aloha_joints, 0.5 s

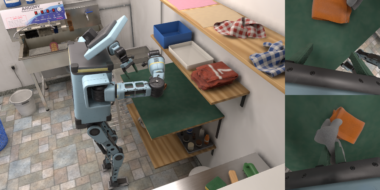R joints 94 13 -79 92 81 -96 87, 450 3 1061, 7 5 -100, 16 99 6, 13. L joints 70 77 -78 144 62 -55 21, 321 211 997, 34 -41 -85, -77 -64 0, 101. Torso joints 509. Base. Camera -31 -1358 2092, 20 75 -64, 95 -30 -5
[1.221, 1.337, -1.356, 2.518, 1.075, -0.962, 0.369, 0.92, 1.633, 0.225, -1.386, 1.601, 1.412, -1.675, 1.513, 0.12, 0.509, 0.000, 0.000, 0.000]

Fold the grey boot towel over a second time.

[1.221, 1.337, -1.356, 2.518, 1.075, -0.962, 0.369, 0.92, 1.640, 0.160, -1.367, 1.543, 1.415, -1.708, 1.756, 0.09, 0.509, 0.000, 0.000, 0.000]
